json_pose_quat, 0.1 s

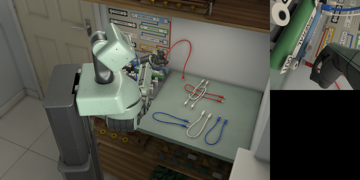R 345 835 118, 84 32 -43, -38 92 -6, 0, tips 23 47 130, 25 63 131, 8 54 76, -14 52 67. Base. Camera 136 -785 1249, -1 76 -65, 100 -3 -4
{"arm": {"position": [0.345, 0.835, 0.118], "rotation": [0.526, -0.179, 0.828, 0.078], "gripper": 0.000, "thumb": [0.023, 0.047, 0.130], "index": [0.025, 0.063, 0.131], "middle": [0.008, 0.054, 0.076], "ring": [-0.014, 0.052, 0.067]}, "base": [0.000, 0.000, 0.000]}

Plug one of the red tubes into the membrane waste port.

{"arm": {"position": [0.343, 0.834, 0.116], "rotation": [0.524, -0.180, 0.829, 0.078], "thumb": [0.023, 0.046, 0.126], "index": [0.025, 0.067, 0.127], "middle": [0.008, 0.053, 0.081], "ring": [-0.013, 0.049, 0.073]}}
